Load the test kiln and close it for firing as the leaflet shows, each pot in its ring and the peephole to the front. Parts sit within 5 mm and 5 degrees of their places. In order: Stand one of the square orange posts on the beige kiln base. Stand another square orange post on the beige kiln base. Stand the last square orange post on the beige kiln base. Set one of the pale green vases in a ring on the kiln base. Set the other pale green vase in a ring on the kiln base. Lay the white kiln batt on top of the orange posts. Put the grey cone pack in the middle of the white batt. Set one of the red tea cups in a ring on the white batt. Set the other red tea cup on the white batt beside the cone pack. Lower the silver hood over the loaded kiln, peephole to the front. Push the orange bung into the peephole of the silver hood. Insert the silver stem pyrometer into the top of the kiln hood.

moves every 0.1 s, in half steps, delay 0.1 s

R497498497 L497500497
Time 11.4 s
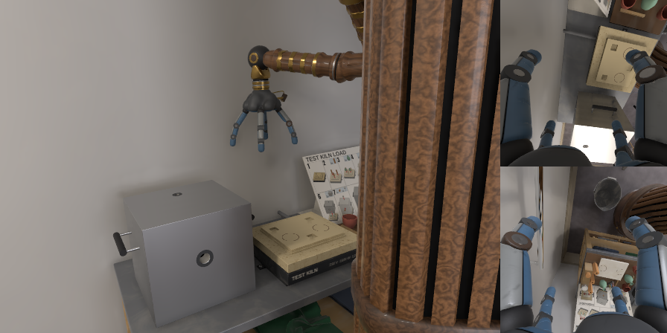C514 R723558520500600500400500510196t500390679i609500679m500609679r391500679e735496417 L510555549500600500600500490195t500610679i610500679m500390679r390500679e591495486

B498499504
B493497513
L498498496 B487495526
R498496495 B481492539
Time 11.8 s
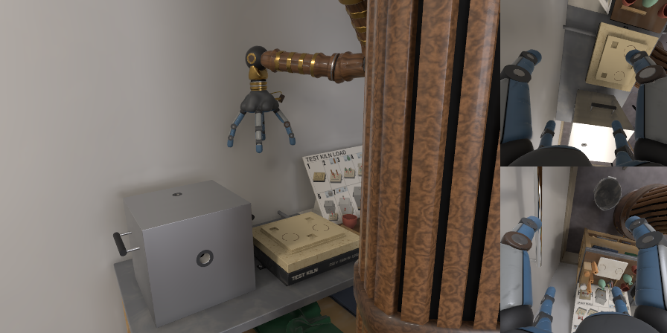C514 R720559522500600500400500507196t500390679i609500679m500609679r391500679e735496418 L506556545500600499600500493195t500610679i610500679m500390679r390500679e590495484

B475489551
B471487560
B468486567
B465484571
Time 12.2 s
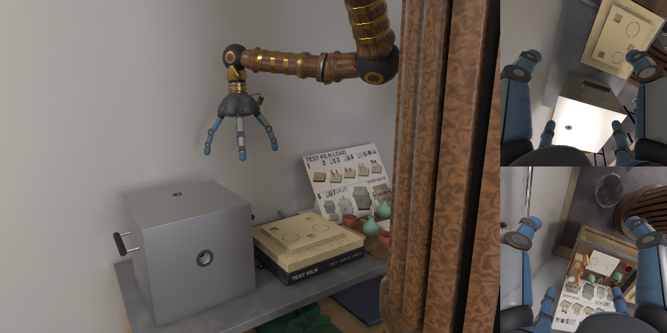C514 R703558529500600500400500491196t500390679i609500679m500609679r391500679e734496428 L488555517500600500600500509195t500610679i610500679m500390679r390500679e582495473

B464483574
B465484574
B467485571
B469486565
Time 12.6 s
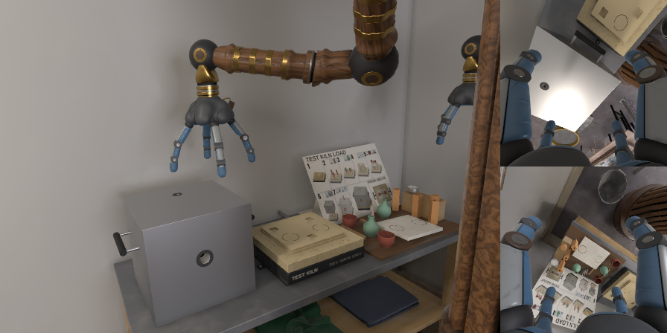C514 R675558536500600500406500466196t500390679i609500679m500609679r391500679e729496447 L470555471500600500594500534195t500610679i610500679m500390679r390500679e570494449

B472487558
B477490548
B483493536
B489495523
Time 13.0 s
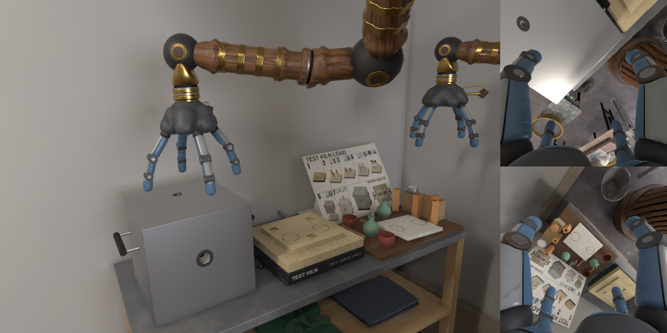C514 R658558536500600500412500453196t500390679i609500679m500609679r391500679e725496457 L464555441500600500588500547195t500610679i610500679m500390679r390500679e567494435

B495498511
hold
hold
hold
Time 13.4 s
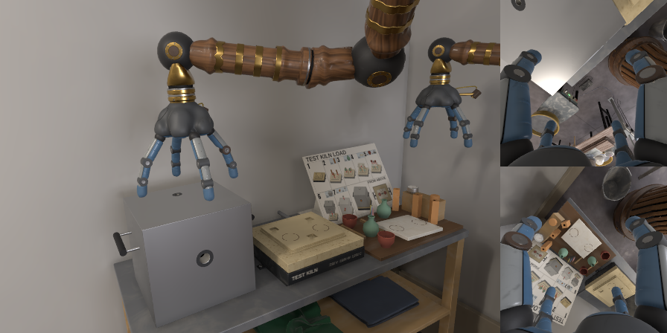C514 R655559537500600500413500451196t500390679i609500679m500609679r391500679e724496459 L463556438500600500587500549195t500610679i610500679m500390679r390500679e567494433

hold
hold
hold
hold
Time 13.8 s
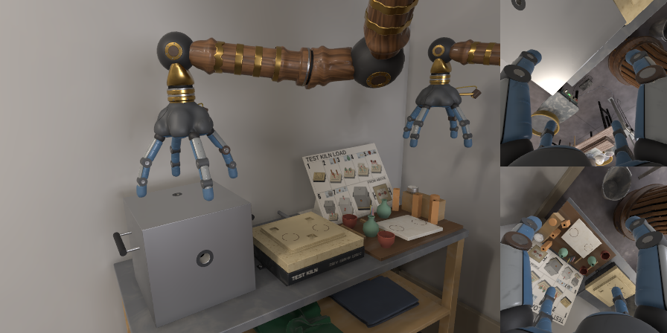C514 R655558536500600500413500451196t500390679i609500679m500609679r391500679e724496458 L464555438500600500587500549195t500610679i610500679m500390679r390500679e567495433

hold
hold
hold
R500496496 L500498496
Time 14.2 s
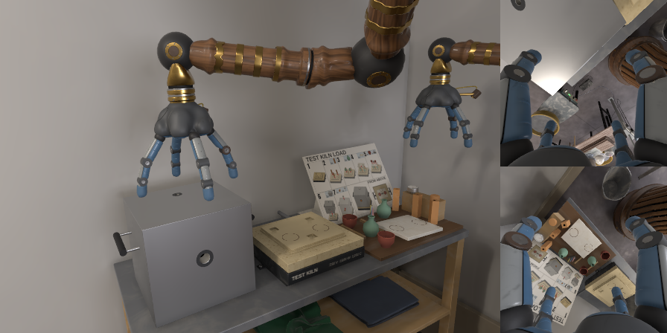C514 R655558536500600500413500451196t500390679i609500679m500609679r391500679e724496458 L464555438500600500587500549195t500610679i610500679m500390679r390500679e567495433

Re499504507 Le499504503
hold
Re500510509 Le496510506
Re500514511 Le497512508
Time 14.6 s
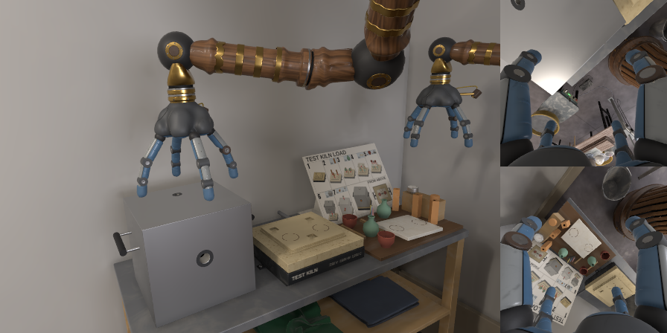C514 R655558536500600500413500451196t500390679i609500679m500609679r391500679e724497458 L464555438500600500587500549195t500610679i610500679m500390679r390500679e567495433

Re500518511 Le495516509
Re501516513 Le495516509
R498496496e501518513 L498498496e495518509
Re501520513 Le496520511
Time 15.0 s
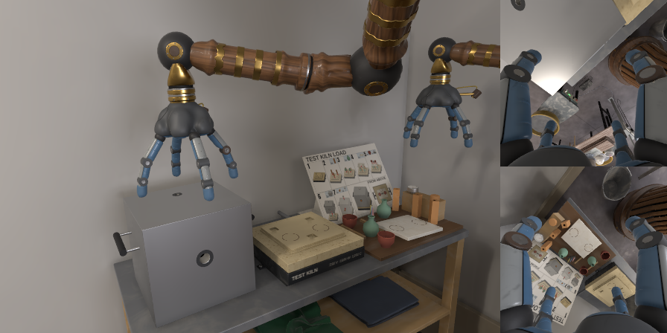C514 R655558536500600500413500451196t500390679i609500679m500609679r391500679e725502460 L464555438500600500587500549195t500610679i610500679m500390679r390500679e566500435

Re502522514 Le494520511
Re500524515 Le494524511
Re501526517 Le492524512
Re501526517 Le493524514
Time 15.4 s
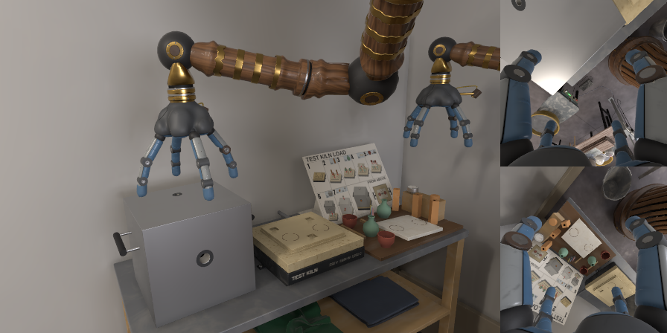C514 R655558536500600500413500451196t500390679i609500679m500609679r391500679e726507462 L464555438500600500587500549195t500610679i610500679m500390679r390500679e566505437

Re501526517 L499498498e493524514
Re502524519 Le492524512
Re502524519 Le492526512
Re502526519 Le491526513
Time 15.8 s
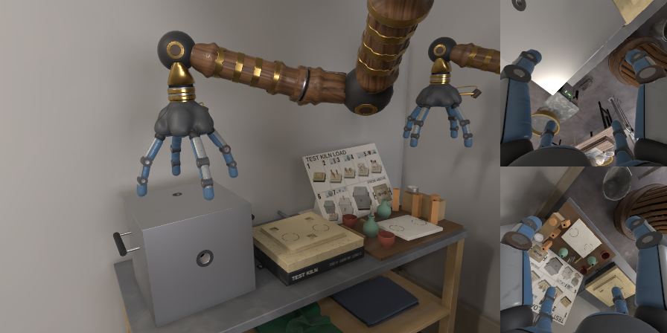C514 R655558536500600500413500451196t500390679i609500679m500609679r391500679e727513465 L464555438500600500587500549195t500610679i610500679m500390679r390500679e564511440

Re500526520 Le491526513
Re500526520 Le491524513
Re500524520 Le491524513
Re500524520 Le491524513
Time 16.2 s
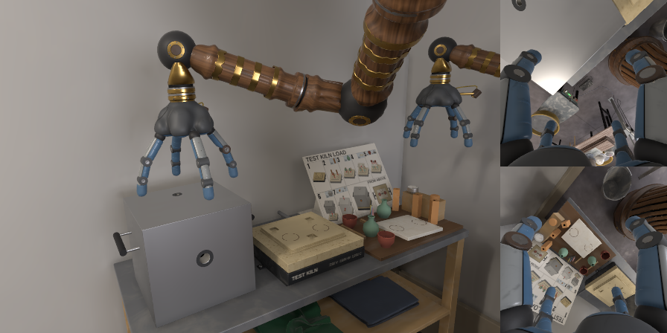C514 R655558536500600500413500451196t500390679i609500679m500609679r391500679e728519468 L464555438500600500587500549195t500610679i610500679m500390679r390500679e562517442

Re500524520 Le491522513
Re500524520 Le491522513
Re498524521 Le491522513
Re498522521 Le491522513
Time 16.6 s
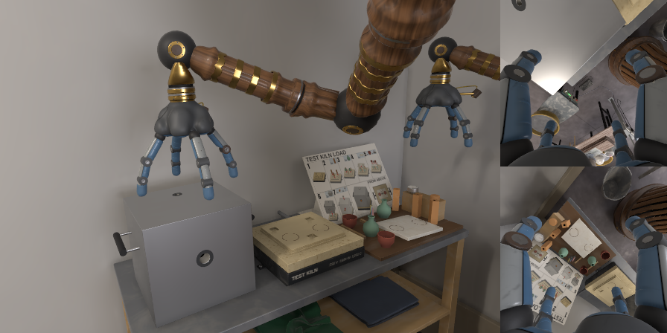C514 R655558536500600500413500451196t500390679i609500679m500609679r391500679e728523470 L464555438500600500587500549195t500610679i610500679m500390679r390500679e561521444

Re500518520 Le491518515
Re505512520 L498502496e495512518
Re507508521 Le496508520
Re506506519 Le497506517
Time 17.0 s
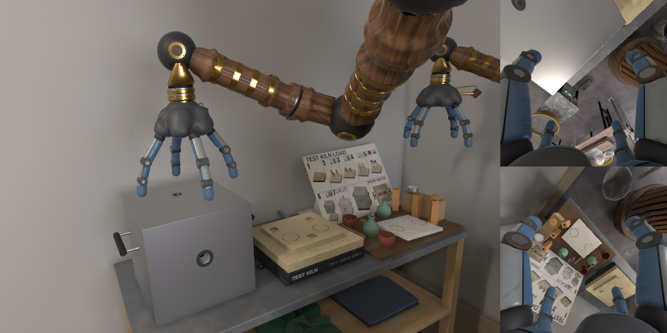C514 R655558536500600500413500451196t500390679i609500679m500609679r391500679e729527475 L464555438500600500587500549195t500610679i610500679m500390679r390500679e558525449

Re505504515 Le498504514
R498500496e503502512 Le499502512
Re502502510 Le500502509
Re501502508 Le501502506
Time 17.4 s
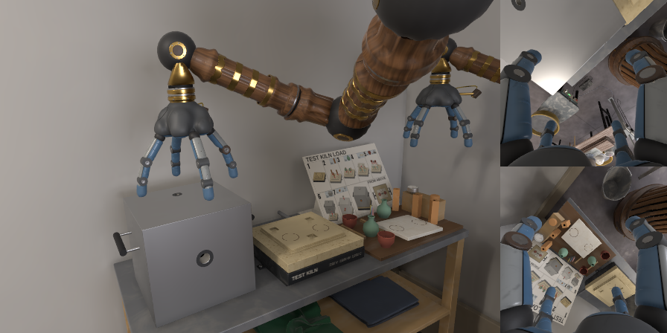C514 R655558536500600500413500451196t500390679i609500679m500609679r391500679e731528477 L464555438500600500587500549195t500610679i610500679m500390679r390500679e558526451

R501500497e501502508 Le500504504
L501502497
hold
R498498496
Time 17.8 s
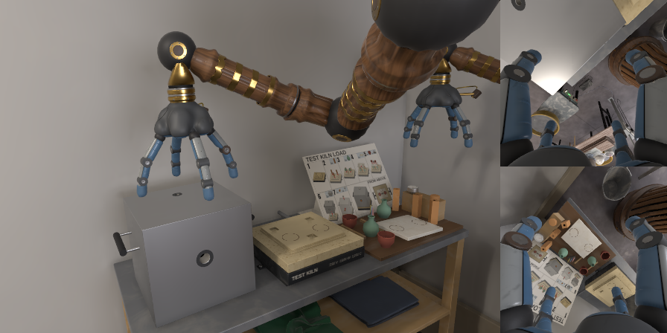C514 R655558536500600500413500451196t500390679i609500679m500609679r391500679e731528478 L464555438500600500587500549195t500610679i610500679m500390679r390500679e558526452

hold
L498500496
hold
L498500496
Rt500500499i497500500m500497500r503500500
Ri486500504m500486504r514500504
Ri486500504m500486504r514500504
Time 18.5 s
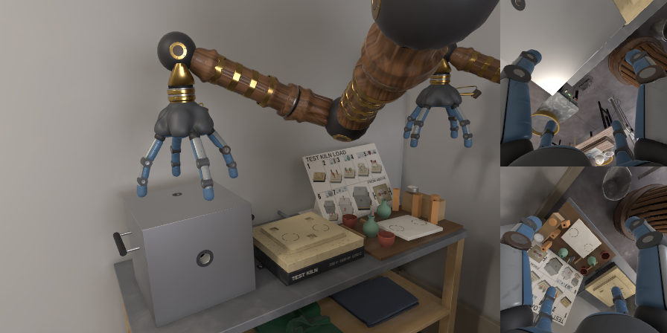C514 R655558536500600500413500451195t500391678i605500680m500605680r395500680e731528478 L464555438500600500587500549195t500610679i610500679m500390679r390500679e558526452

Rt500503501i486500504m500486504r514500504
Ri486500503m500486503r514500503
Rt500503500i486500502m500486502r514500502
Rt500503500i485500502m500485502r515500502
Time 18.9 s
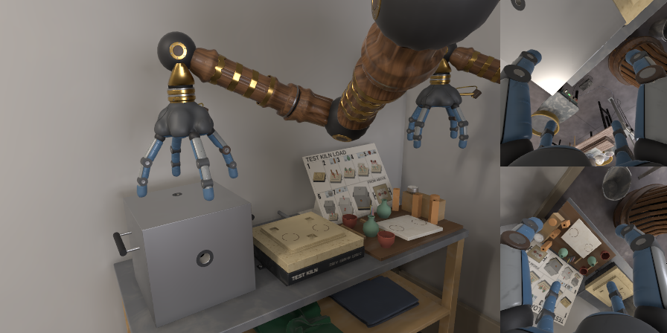C514 R655558536500600500413500451176t500393679i589500684m500589684r411500684e731528478 L464555438500600500587500549195t500610679i610500679m500390679r390500679e558526452

Rt500504500i485500501m500485501r515500501
Rt500506501i486500501m500486501r514500501
Rt500507501i486500500m500486500r514500500
Rt500508500i486500499m500486499r514500499
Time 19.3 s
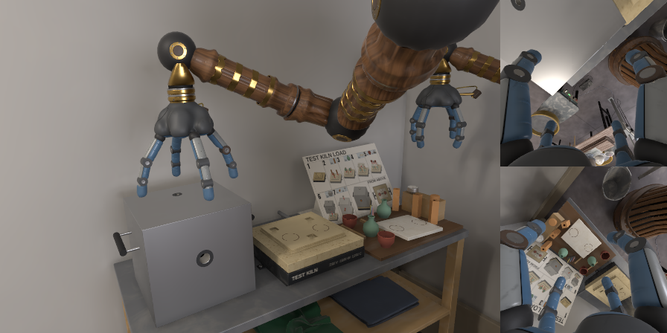C514 R655558536500600500413500451149t500400680i569500686m500569686r431500686e731528478 L464555438500600500587500549195t500610679i610500679m500390679r390500679e558526452

Rt500509500i486500499m500486499r514500499
Rt500510499i486500498m500486498r514500498
Rt500509499i486500498m500486498r514500498
Ri486500497m500486497r514500497
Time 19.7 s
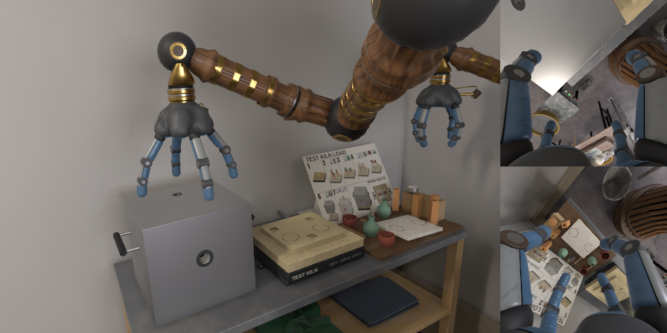C514 R655558536500600500413500451119t500413679i552500684m500552684r448500684e731528478 L464555438500600500587500549195t500610679i610500679m500390679r390500679e558526452

R499496494i486500497m500488498r514500497
Ri487500496m500489498r513500496
Ri489500497m500490498r511500497
Rm500490498
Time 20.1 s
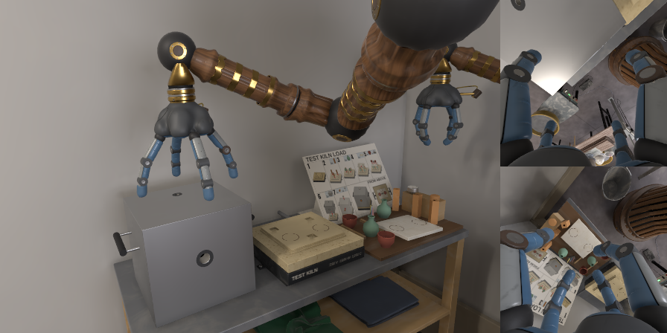C514 R655558536500600500413500451103t500415679i536500680m500538681r464500680e731528478 L464555438500600500587500549195t500610679i610500679m500390679r390500679e558526452

Rm500490498
R499498498 L497500497t500498500i498500500m500502500r502500500
R500510509e506482508 L481504497t500492500i492500500m500508500r508500500e492480510
R502524523e516464510 L465508500500502500500t500488500i488500500m500512500r512500500e485458520
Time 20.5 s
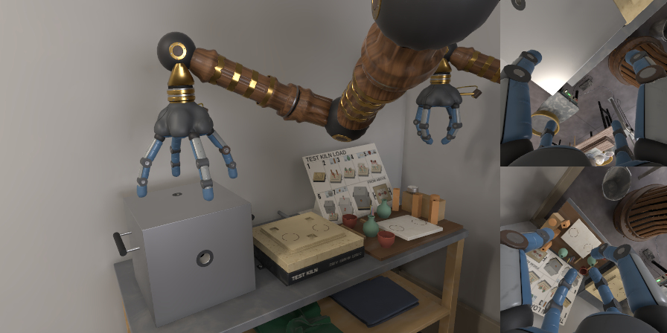C514 R655558536500600500413500451094t500415679i532500679m500528679r468500679e731528478 L463556438500600500587500549195t500608679i608500679m500392679r392500679e557526452

R506542541500502500500e518446516 L464508503504512500500t500489500i489500500m500511500r511500500e485452520
R507556558e516432521 L471506500507526501500t500492500i489500500m500511500r511500500e489454518
R510564566503504501500e508430527 L477506497510532502500t500495500i489500500m500511500r511500500e491446519
R511566568503504501500e493462527 L477506497510534502500t500495500i489500500m500511500r511500500e492434521
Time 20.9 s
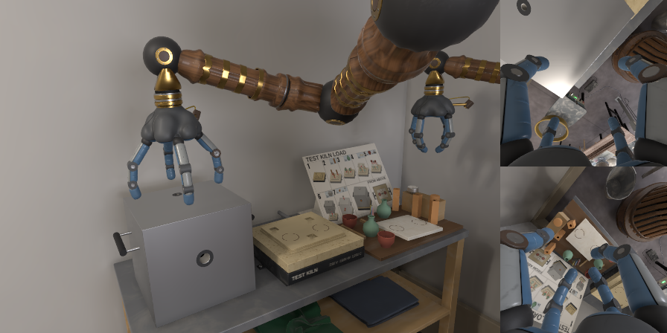C514 R656569547501600499412500452093t500415679i532500679m500528679r468500679e735517481 L456558439500600503593499537168t500594679i593500679m500407679r407500679e554517456

R511568568503504501500e474502525 L475504498508536503500t500494500i489500500m500511500r511500500e485428520
R508572567503504501500e465522525 L473504499508536503500t500493500i489500500m500511500r511500500e479430516
R506576563503504501500e462528522 L471506500510534502500t500492500i489500500m500511500r511500500e473444512
R504580557504504500500e459536521 L471508498509534500500t500491500i488500500m500512500r512500500e466448507
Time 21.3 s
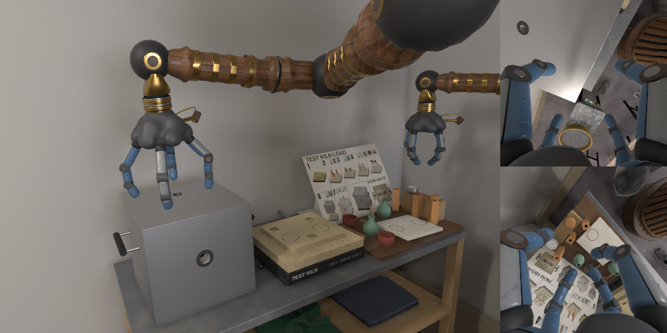C514 R659585563500600499411499455093t500415679i532500679m500528679r468500679e731514487 L451559439501599510599498510146t500587679i579500679m500421679r421500679e550501460

R503584545e459550512 L468508497509534500500t500491500i488500500m500512500r512500500e460464503
R503584531 L466508498510534502500t500491500i488500500m500512500r512500500e460490498
R502570514 L465508500510534502500t500491500i488500500m500512500r512500500e458504495
R501550502 L464508499510534502500t500491500i488500500m500512500r512500500e453504493
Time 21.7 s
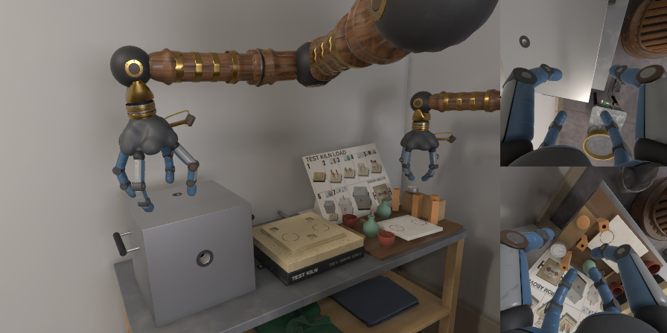C514 R660605573500600499410500456093t500415679i532500679m500528679r468500679e722524489 L443561440504598517598499480117t500573679i563500679m500437679r437500679e538494460

R498528496 L462510498510536502500t500489500i488500500m500512500r512500500
L462510499510536502500t500488500i487500500m500513500r513500500e450492492
L463508501509534500500t500488500i487500500m500513500r513500500e451468494
L463508501509534500500t500487500i487500500m500513500r513500500e448474491
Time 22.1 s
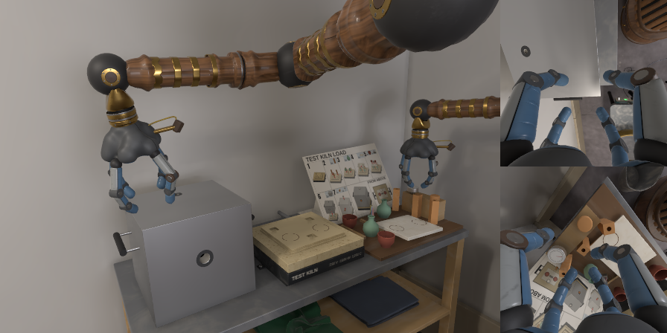C514 R660609573500600500410500456093t500415679i532500679m500528679r468500679e722526489 L435563441509597522589502454087t500559679i548500679m500452679r452500679e526491458

L461510500510534502500t500487500i487500500m500513500r513500500
L461510500510534502500t500487500i494500500m500506500r506500500
L462508499510534502500t500487500i494500500m500506500r506500500e448502482
L462510499512534501500t500487500e443474482
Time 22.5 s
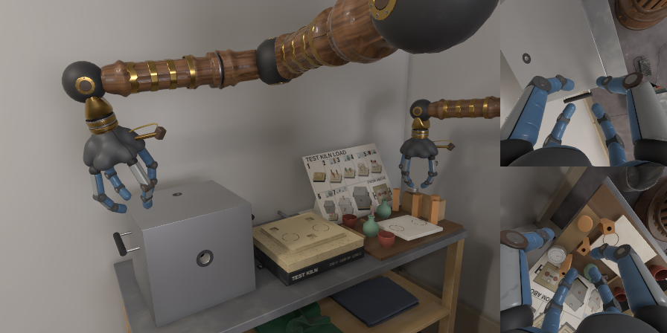C514 R660609573500600500410500456093t500415679i532500679m500528679r468500679e722526489 L427566442515596525574506433060t500542679i537500679m500463679r463500679e515491455

L462510499512534501500t500495498i489500497m500511497r511500497e443476480
L462508499510536502500t500498499i498500499m500502499r502500499e448500477
L463508501510536502500t500498500e450508477
L463510501510534502500
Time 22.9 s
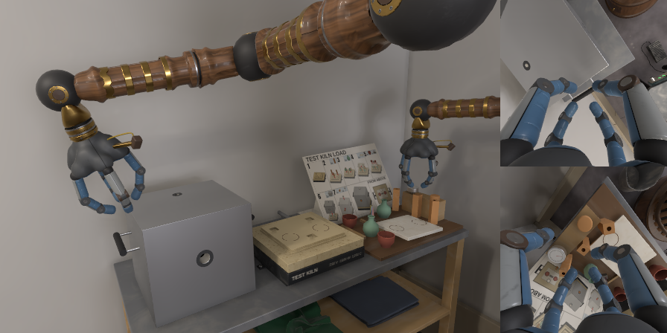C514 R660609573500600500410500456093t500415679i532500679m500528679r468500679e722526489 L419568443522594528552513416048t500536678i532500678m500468678r468500678e503488450

L463510501510534502500
L463506501510534502500
L466510498510534502500e447488469
L469510499510534502500e451478469
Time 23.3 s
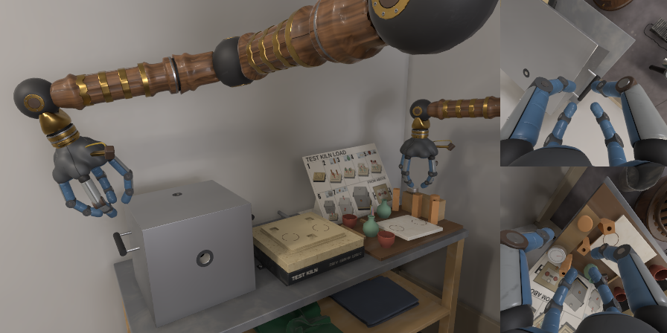C514 R660609573500600500410500456093t500415679i532500679m500528679r468500679e722526489 L411570443529592527528519406047t500534679i533500678m500467678r467500678e492489444

L470506501510534502500e450492468
L473506499509534500500
L474506501512534501500
L474506501510534502500
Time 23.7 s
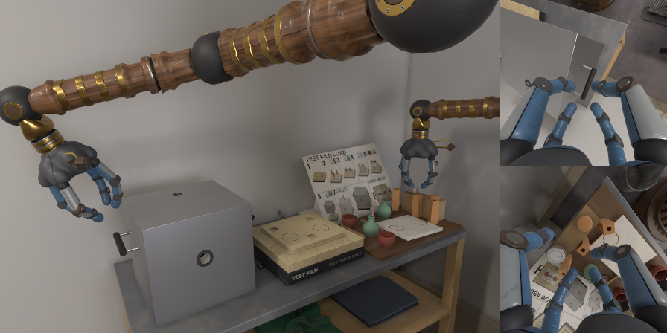C514 R660609573500600500410500456093t500415679i532500679m500528679r468500679e722526489 L405572444535590525502526404047t500534679i534500678m500466678r466500678e482489437

L478506499510534502500
L478504499510532502500
L470508501507520501500
L463510501
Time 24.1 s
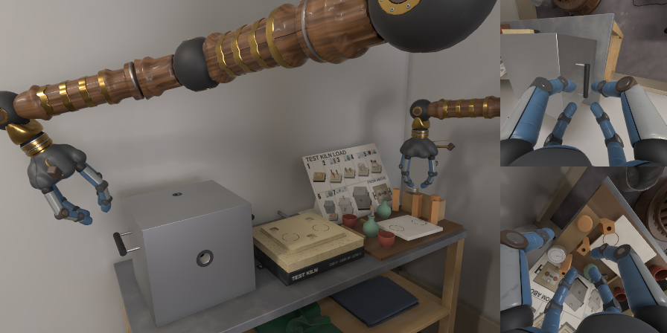C514 R660609573500600500410500456093t500415679i532500679m500528679r468500679e722526488 L400573444540589522481531407047t500534679i534500678m500466678r466500678e476491431

L473506499
L490502498
hold
hold
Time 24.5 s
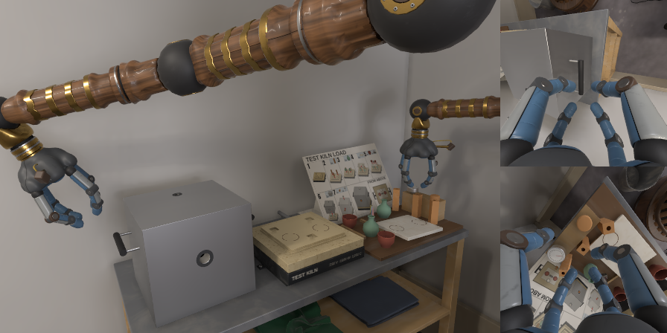C514 R660609573500600500410500456093t500415679i532500679m500528679r468500679e722526488 L396575445540589522480532407047t500534679i534500678m500466678r466500678e470493425

hold
hold
L500498496
L499498494
hold
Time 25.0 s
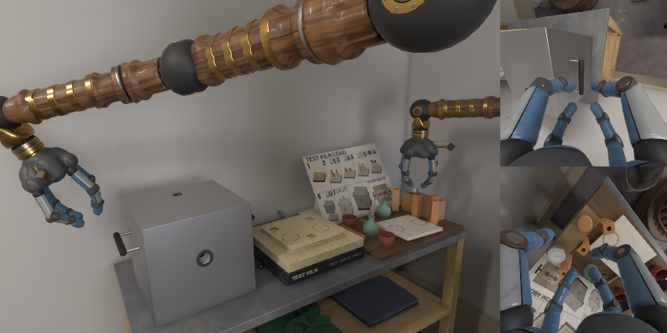C514 R660609573500600500410500456093t500415679i532500679m500528679r468500679e722526489 L396574445540589522480532407047t500534679i534500678m500466678r466500678e471493426

hold
hold
R505514498500494500500
R509530496498488501500
R509542496498486501500
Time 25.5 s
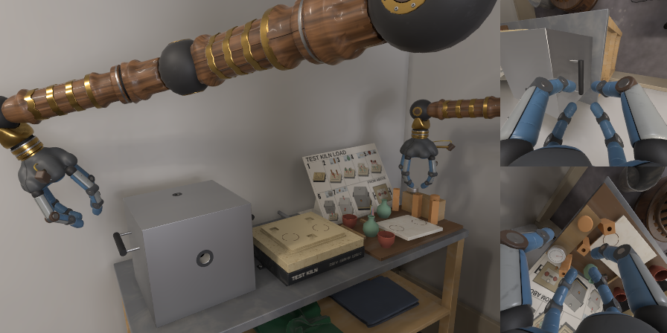C514 R661611573500600500412500453093t500415679i532500679m500528679r468500679e722527488 L396574444540589522480532407047t500534679i534500678m500466678r466500678e471493425

R509548496500490500500
R505542496
R501530497502498499500
R501520497
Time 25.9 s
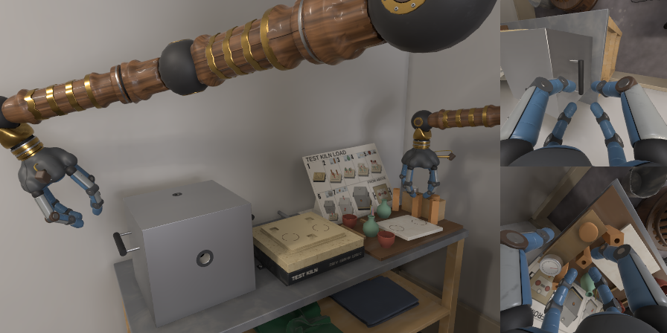C514 R662621572500600499415499448093t500415679i532500679m500528679r468500679e720531487 L396574445540589522480532407047t500534679i534500678m500466678r466500678e471493425

R501516497
hold
R499500498
hold
